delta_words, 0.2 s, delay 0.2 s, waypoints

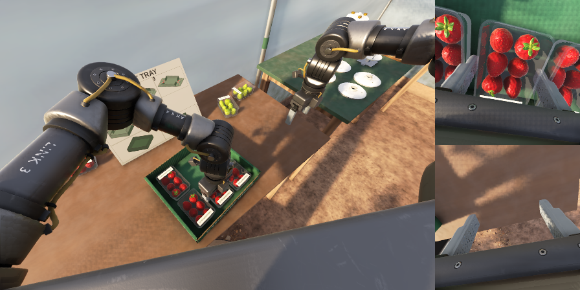R 315 499 492, 0 100 0, 81 0 58, 91. L -5 619 236, 0 100 0, 71 0 70, 83. Base. Camera 660, 0 82 58, 100 0 0

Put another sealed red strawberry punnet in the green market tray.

R right 0 ccw 1 L left 1 up 35 tipaway 0 B499500500
